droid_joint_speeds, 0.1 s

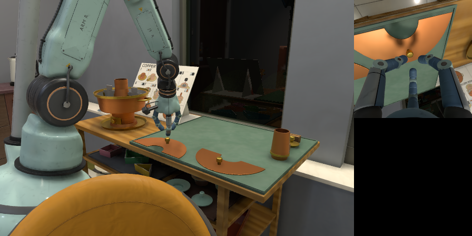R joints -5 6 134 40 22 -94, 349 99 72, 16 28 -95, 43 84 32, 28, tips 0 -22 147, 19 10 146, -19 11 147. Torso joints 145. Base. Camera -163 -704 389, 55 79 -28, 82 -57 -1

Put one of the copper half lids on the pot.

[0.02, 0.01, 0.00, 0.03, 0.00, -0.05, 0.81, 0.000, 0.000, 0.000, 0.000, 0.000, 0.000, 0.000, 0.000, 0.000, 0.000, 0.000, 0.000, 0.00]
